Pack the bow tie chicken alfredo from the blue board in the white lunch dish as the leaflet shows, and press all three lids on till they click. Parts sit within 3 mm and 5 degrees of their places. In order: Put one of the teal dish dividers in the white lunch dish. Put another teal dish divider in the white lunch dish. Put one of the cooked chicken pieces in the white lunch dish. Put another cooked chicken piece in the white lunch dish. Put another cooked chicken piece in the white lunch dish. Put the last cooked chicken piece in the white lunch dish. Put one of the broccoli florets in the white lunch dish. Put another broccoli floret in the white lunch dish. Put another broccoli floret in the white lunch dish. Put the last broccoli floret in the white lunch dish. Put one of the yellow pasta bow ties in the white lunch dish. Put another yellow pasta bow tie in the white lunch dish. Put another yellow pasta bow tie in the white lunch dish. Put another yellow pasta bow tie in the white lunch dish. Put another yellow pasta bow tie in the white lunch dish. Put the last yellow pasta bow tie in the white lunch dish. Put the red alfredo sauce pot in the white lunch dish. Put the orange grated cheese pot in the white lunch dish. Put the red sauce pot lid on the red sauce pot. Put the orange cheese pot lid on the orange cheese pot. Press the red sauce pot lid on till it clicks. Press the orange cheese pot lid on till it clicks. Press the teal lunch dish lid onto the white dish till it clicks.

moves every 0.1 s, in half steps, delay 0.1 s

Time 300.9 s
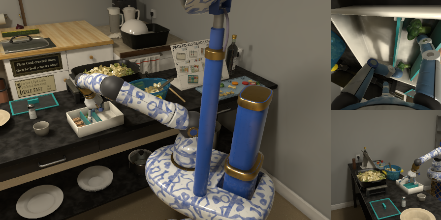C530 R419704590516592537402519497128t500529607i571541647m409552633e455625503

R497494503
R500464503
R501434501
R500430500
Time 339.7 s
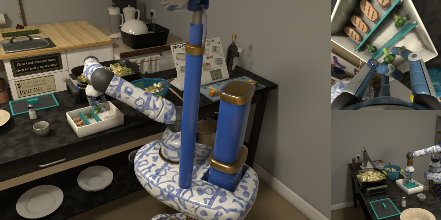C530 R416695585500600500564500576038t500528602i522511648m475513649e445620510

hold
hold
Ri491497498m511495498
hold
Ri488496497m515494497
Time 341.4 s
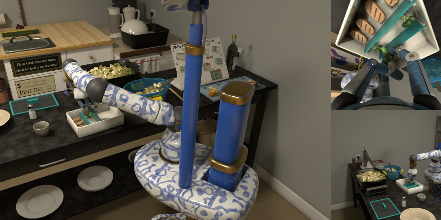C530 R409694579530595503565478572032t500528602i520507649m479509649e439633511

hold
R501500499500500500500
hold
hold
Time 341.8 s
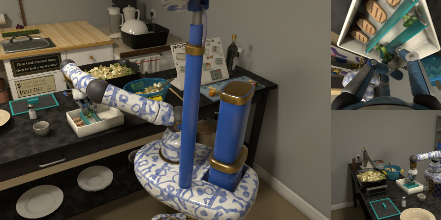C530 R410694578530595502565478572032t500528602i520507649m479509649e439633511

hold
R500532500501502501500
R501562499
R498562496503502500500
R496542496
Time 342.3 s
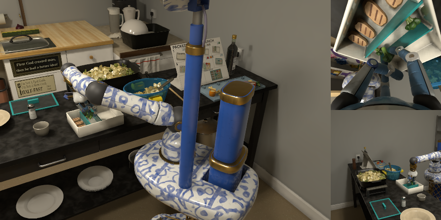C530 R410702578530595502566477572032t500528602i520507649m479509649e438637510

R496528496
R494522497
R494512497
hold
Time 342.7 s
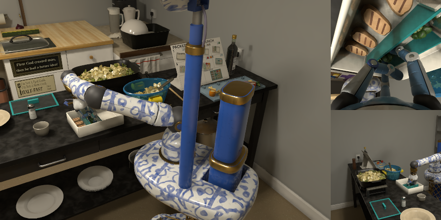C530 R408708577530595503566477571032t500528602i520507649m479509649e437639510

hold
hold
Ri508505500m492505500
Ri510506500m489506500
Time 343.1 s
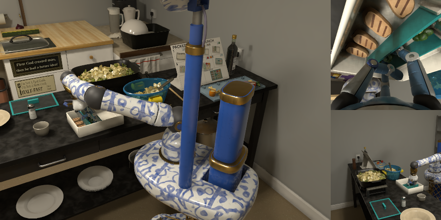C530 R408709577530595503566477571032t500528602i520507649m479509649e437639510

Ri510505499m490506499
Ri505504499m494504499
Ri499501499m501501499
Ri496501499m504500499
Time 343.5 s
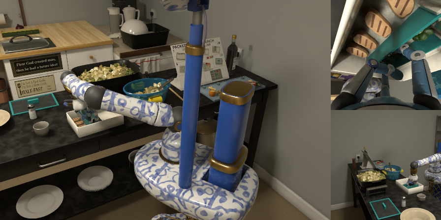C530 R408708577530595503566477571047t500528602i529513648m469515649e437639510

Ri496500499
Rm503500499
Ri498500499
Rm501500499
Ri499501500
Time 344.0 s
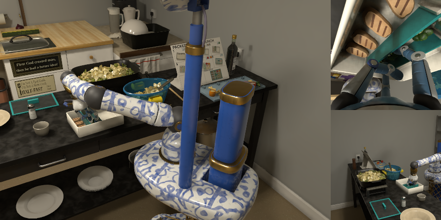C530 R408708577530595503566477571042t500528602i524514647m474515647e437639510

hold
R503494500
R506466500499500501500
R513438498499500507500e511462488
R540436496498502526500e526430461
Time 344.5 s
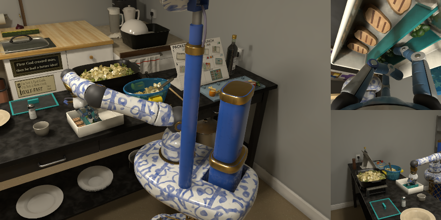C530 R409702577528596503567479571042t500528602i524514647m474515647e438635509

R565450493495504543500e542404447
R568472493495504540500e543414458
R549488494496502527500e532444475
R525498496499500513500e517472488
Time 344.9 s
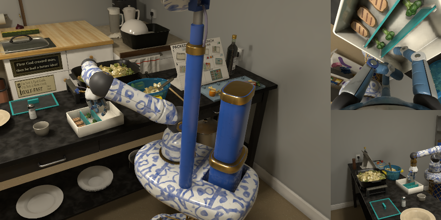C530 R421695576501600500571499570042t500528602i524514647m474515647e446618500

hold
hold
hold
hold
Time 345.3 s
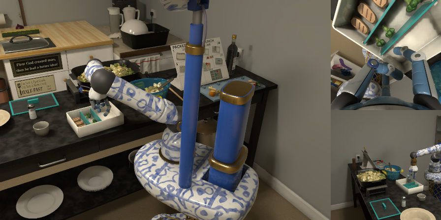C530 R422695576500600500571500570042t500528602i524514647m474515647e447617500

R508494497490482496500
R515488493480462492500
R520486491471450487500
R518486490468444484500
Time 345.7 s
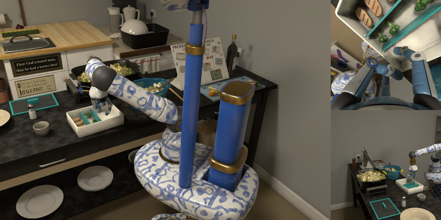C530 R425693574507599488553506584042t500528602i524514647m474515647e448615506

R517488491471444481500e493516545
R518486492474446478500
R515490493480458481500
R513492493485470486500
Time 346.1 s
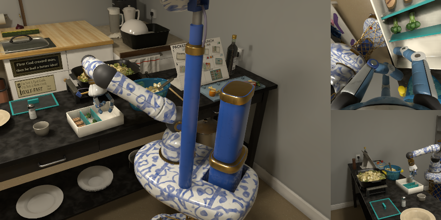C530 R429691572528593477521517596042t500528602i524514647m474515647e447618514

R508496494494484492500
hold
hold
hold
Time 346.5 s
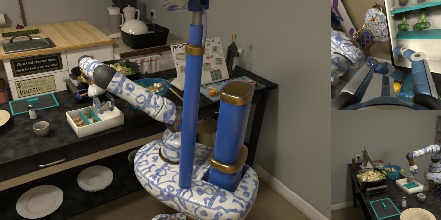C530 R430690571533592477514519597042t500528602i524514647m474515647e446619514

hold
Ri514507501m486508501
Ri519511503m481511502
R500498500i519511502m481511502
Ri519511500m481511500
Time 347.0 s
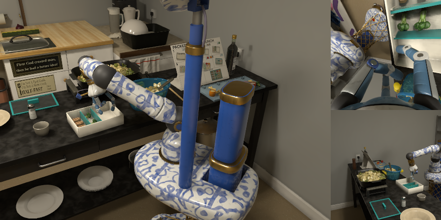C530 R430690571533592477515519597062t500528602i538522649m460523649e446619514

Ri518510499m481511498
R500500500i514508499m481511496
Ri511506499m481511494
Ri509505499m481511493
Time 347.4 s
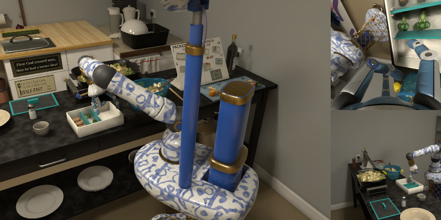C530 R430690571533592477515519597094t500528602i557533649m438535647e446619514

Ri508504499m485509494
Rt500500498i507504499m489507495
Ri507504499m491505496
Ri505503499m493504496
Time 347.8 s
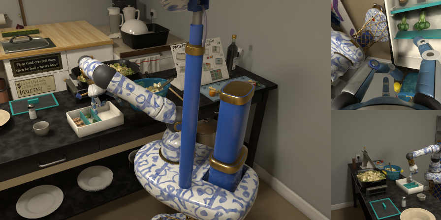C530 R430690571533592477515519597118t500528600i568539648m419547639e446619514

Rm493504496
Rm494504496
Rt500500501m495503497
hold
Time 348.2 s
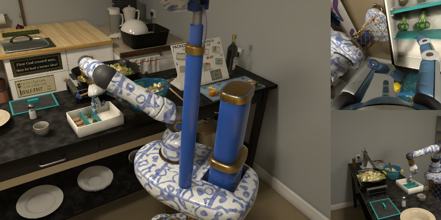C530 R430690571533592477515519597126t500528600i571541647m411552635e446619514

Rt500500502
R499500501
R486508517
R474518533499500501500
R480542527
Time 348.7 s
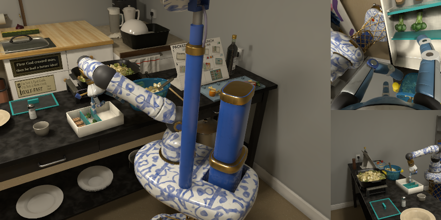C530 R426693576532592477515520597127t500528602i571541647m410552634e445622518

R492564512
R499560501e486530500
R500542500
R501522496t500500501
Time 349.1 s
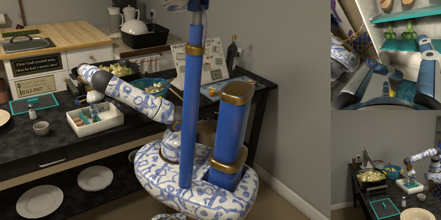C530 R426703576532592476515520597127t500528602i571541647m410552634e442628520

R501508490t500500503
Rt500500504
hold
R500498503
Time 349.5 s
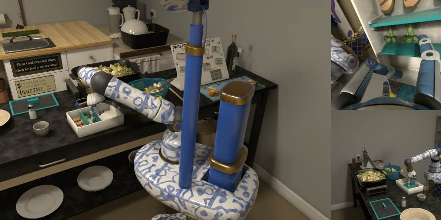C530 R426704575532592477514520597127t500528606i571541647m410552634e442628519

hold
R500500503
Rt500501501
hold
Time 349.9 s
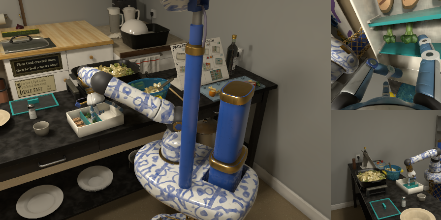C530 R426704575532592477515520597127t500529607i571541647m410552634e442628520

Rt500500501
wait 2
R500464500
R500430500t500500499
R501426499
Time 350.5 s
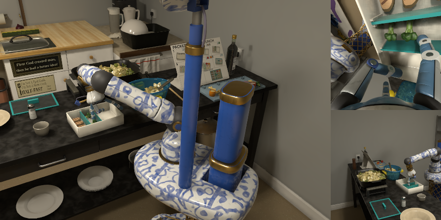C530 R426695575532592477514519597127t500529607i571541647m410552634e444624519

R501446499
R500472500
R501490501t500500501
R500498500
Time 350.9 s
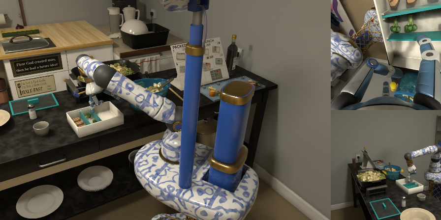C530 R426690575532592477515519597127t500529607i571541647m410552634e446621519

hold
hold
hold
R514502483e499494477
R526506470e502486460
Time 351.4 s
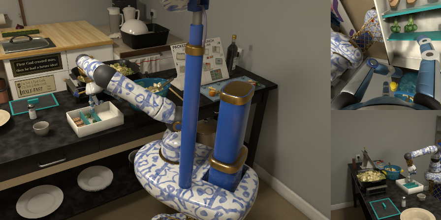C530 R427690574532592477515520597127t500529608i571541647m410552634e446621518

R523520472
R511536488
R503536497
R499524499
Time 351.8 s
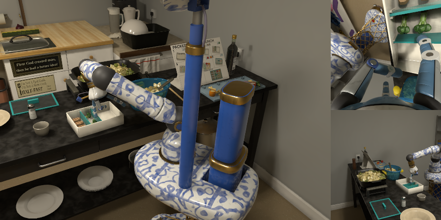C530 R430696570532592477515520597127t500529608i571541647m410552634e445621514

R496512496
R491504495
hold
hold
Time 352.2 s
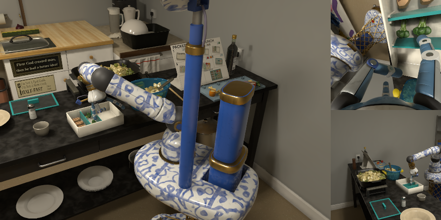C530 R429698570532592477515520597127t500529608i571541647m410552634e445622513

hold
R501496501
R501480501
R501464501
R503462500
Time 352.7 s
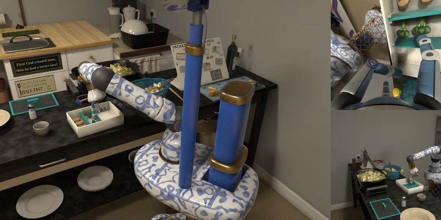C530 R429694570532592477515520597127t500529608i571541647m410552634e446620514

R500472500
R500486500
hold
hold
